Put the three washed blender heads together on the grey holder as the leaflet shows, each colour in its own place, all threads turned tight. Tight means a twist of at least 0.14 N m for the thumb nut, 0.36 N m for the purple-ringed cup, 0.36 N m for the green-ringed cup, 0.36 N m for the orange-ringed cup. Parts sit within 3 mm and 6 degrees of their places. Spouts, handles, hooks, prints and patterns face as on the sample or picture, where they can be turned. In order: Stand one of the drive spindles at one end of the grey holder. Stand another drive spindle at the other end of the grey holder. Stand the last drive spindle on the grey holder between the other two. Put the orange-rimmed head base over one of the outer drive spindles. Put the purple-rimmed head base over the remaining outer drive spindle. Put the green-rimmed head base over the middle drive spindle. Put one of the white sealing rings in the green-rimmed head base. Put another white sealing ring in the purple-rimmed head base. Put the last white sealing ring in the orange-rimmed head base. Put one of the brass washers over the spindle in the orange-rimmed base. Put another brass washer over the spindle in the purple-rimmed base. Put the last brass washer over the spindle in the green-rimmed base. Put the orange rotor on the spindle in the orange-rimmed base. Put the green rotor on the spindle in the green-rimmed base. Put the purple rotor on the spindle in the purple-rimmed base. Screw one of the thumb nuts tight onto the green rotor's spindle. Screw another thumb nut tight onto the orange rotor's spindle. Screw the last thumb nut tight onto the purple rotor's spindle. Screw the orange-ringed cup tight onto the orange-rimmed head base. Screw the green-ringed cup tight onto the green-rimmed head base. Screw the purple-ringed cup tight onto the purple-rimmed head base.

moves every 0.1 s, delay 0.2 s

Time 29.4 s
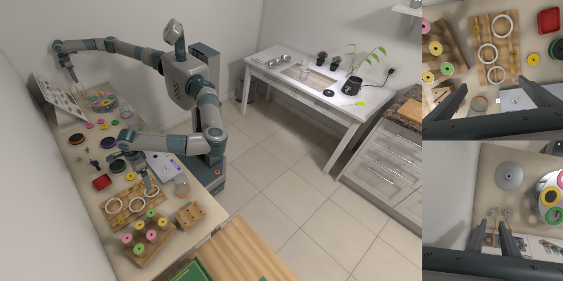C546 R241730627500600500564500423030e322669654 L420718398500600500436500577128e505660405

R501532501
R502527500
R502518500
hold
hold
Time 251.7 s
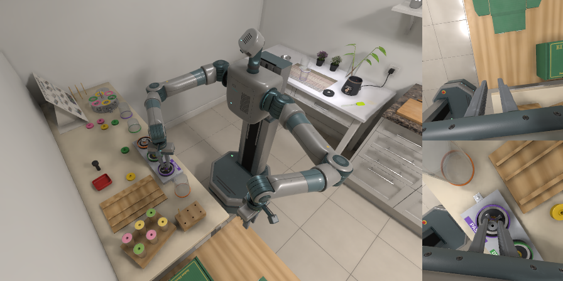C546 R438747438500600500400500506023e423681522 L540719345499600500423500436026e618667377

R500500501500546501500
R500500501500564500500
R500500501500572500500
R500500501500575500500
R500500501500576500500
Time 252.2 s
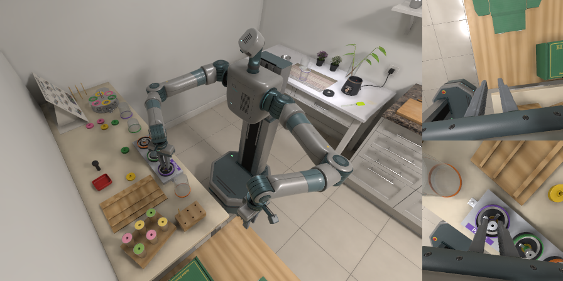C546 R438747438500600500414500551023e423682522 L540719345499600500423500436026e618667377

R501500501500576500500
R501500501499576500500
R501500501499575500500
R501500501499575500500
R500500501499575500500
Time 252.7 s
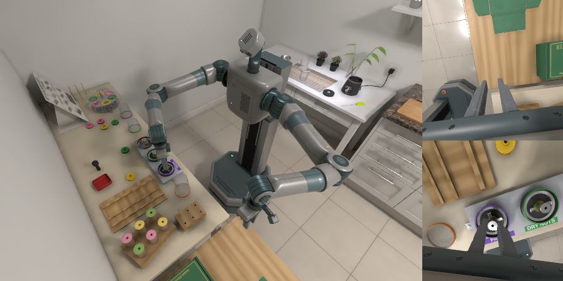C546 R438747438500600501500499600023e423683522 L540719345499600500423500436026e618667377

R500500501500575500500
R500500501500575500500
R500500501499576500500
R500500501499576500500
R500500501499576500500
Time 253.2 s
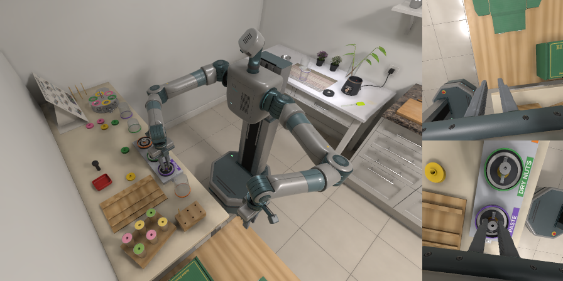C546 R438747438500600501586499551023e423685522 L540719345499600500423500436026e618667377

R500500501500575500500
R500500501500575500500
R500500501500575501500
R500500501500576501500
R500501501500576501500
